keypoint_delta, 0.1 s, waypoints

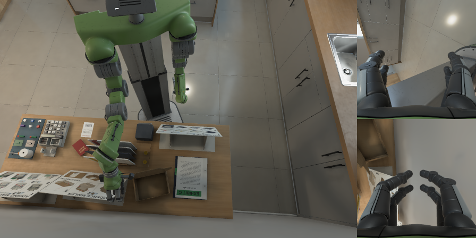R -275 936 -5, 1 81 -58, 7 -58 -81, 14, tips 18 -15 147, 18 15 146, -18 15 147, -18 -15 146. L -15 1500 909, -16 57 81, 17 82 -55, 126, tips 19 74 147, 18 -74 146, -18 -74 147, -18 74 147. Base. Camera 2199, 0 93 36, 100 0 0

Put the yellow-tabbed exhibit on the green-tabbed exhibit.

R488506495484505512482514517t500500500i500500501m500500500r500500501 L500500501500500499500500500t500500500i500500500m500500500r500500499 B500500500
